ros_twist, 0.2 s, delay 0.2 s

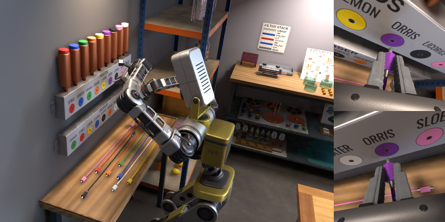R 521 -215 198, 75 13 -65, 6 -99 -12, 15. L 512 -64 389, 77 -20 -60, 7 -92 39, 15. Base. Camera -236 1295 1038, 29 -84 -46, -92 -37 10

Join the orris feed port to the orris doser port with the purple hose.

right_twist: {linear: {x: 0.042, y: 0.003, z: 0.000}, angular: {x: 0.00, y: 0.03, z: 0.00}}
right_gripper: {position: 0.000}
left_twist: {linear: {x: 0.039, y: 0.003, z: -0.003}, angular: {x: 0.00, y: 0.00, z: 0.00}}
left_gripper: {position: 0.000}
cmd_vel: {linear: {x: 0.000, y: 0.000}, angular: {z: 0.00}}
